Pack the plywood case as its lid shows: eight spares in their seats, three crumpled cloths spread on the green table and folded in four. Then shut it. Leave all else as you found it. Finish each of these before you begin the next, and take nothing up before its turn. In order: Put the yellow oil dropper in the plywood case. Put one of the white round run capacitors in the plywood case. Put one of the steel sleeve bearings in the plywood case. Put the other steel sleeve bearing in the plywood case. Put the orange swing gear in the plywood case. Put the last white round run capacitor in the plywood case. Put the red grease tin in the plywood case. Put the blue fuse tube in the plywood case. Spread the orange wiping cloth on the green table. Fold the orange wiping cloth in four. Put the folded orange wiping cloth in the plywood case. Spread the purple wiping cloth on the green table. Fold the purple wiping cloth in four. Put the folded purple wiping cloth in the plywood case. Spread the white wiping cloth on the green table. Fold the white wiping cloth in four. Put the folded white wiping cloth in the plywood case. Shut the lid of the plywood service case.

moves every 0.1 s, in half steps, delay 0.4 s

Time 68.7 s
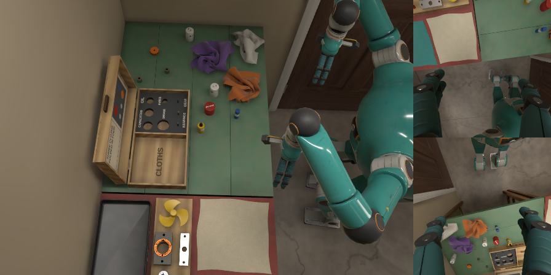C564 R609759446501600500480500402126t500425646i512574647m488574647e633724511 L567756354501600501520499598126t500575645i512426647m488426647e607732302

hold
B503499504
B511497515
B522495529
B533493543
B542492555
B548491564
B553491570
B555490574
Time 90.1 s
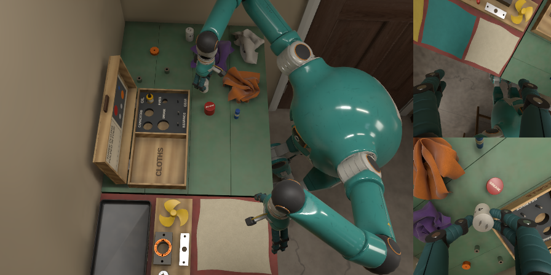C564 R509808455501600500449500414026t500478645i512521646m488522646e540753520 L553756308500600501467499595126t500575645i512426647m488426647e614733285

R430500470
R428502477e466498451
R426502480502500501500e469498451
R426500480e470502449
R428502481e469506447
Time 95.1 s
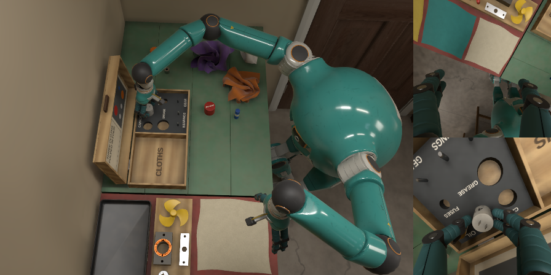C564 R458825436500600500449500414040t500471645i512527646m488528646e515762484 L553756308500600501467499595126t500575645i512426647m488426647e614733285

R500482500
R500464500
R500456500
R500462500
R500476500
R500490500
hold
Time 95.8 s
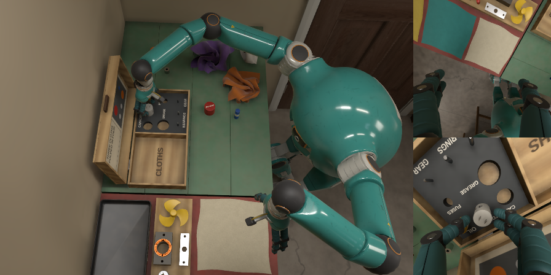C564 R458819436500600500449500414041t500470645i512528646m488528646e515760484 L553756308500600501467499595126t500575645i512426647m488426647e614733285

hold
R505482506
R515464518t500501500
R521466544m500499500
R524482571m500500501
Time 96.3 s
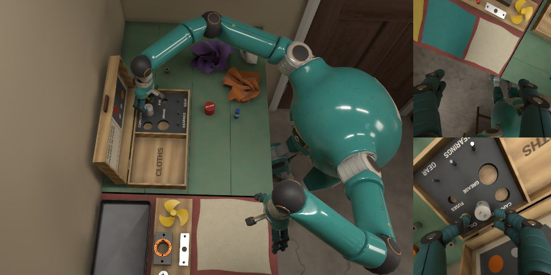C564 R458816436500600500449500414041t500470645i512528646m488528646e515759484 L553756308500600501467499595126t500575645i512426647m488426647e614733285

R524494588t500504499i500497499m500497499e534492573
R523500589t500501500i500498500m500498500e536490567
R522502587t500504499i500497500m500496499
R522504587t500500501i500499501m500499501
R523502589t500503500i500498500m500498500
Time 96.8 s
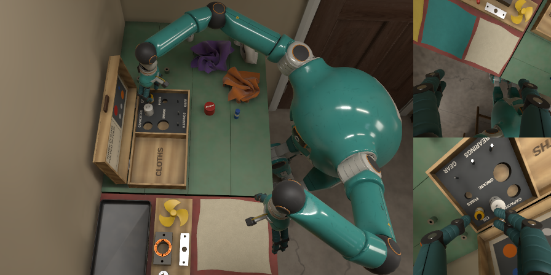C564 R463810450500600500449500414039t500472645i512528646m488528647e521756497 L553756309500600501467499595126t500575645i512426647m488426647e614733285

R524502588t500499500i500500501m500500501
R524502588t500499500
R522510584
R517534570
R512554550i500499499
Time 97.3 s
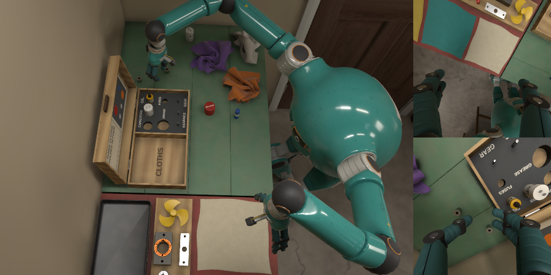C564 R469810474500600500449499414033t500475645i512525646m488525647e532756514 L553756309500600501467499595126t500575645i512426647m488426647e614733285

R506558529m500500499
R502546511
R500526503
R500510500
hold
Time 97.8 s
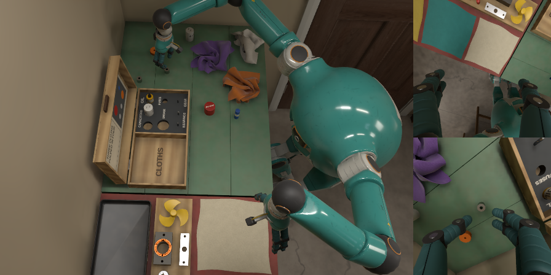C564 R473820489500600499449499414035t500473645i512525646m488525647e540758522 L553756309500600501467499595126t500575645i512426647m488426647e614733285

hold
R500508500
R500518497t500504500i500498500m500497500
R500526497t500501500i500499500m500499500
R500530497t500506498i500496499m500496499
R501534498t500499500i500500501m500500501
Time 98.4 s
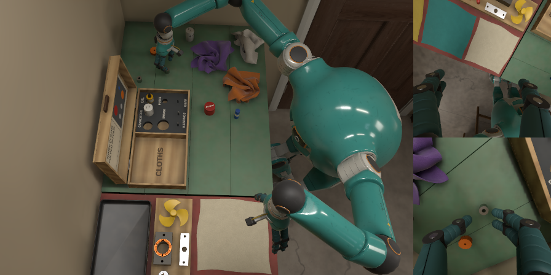C564 R473824490500600500449499414035t500473645i512525646m488525646e540759522 L553756308500600501467499595126t500575645i512426647m488426647e614733285

R501532498
R500526500m500501501e493500495
R500518500
R500510500502500501500
hold
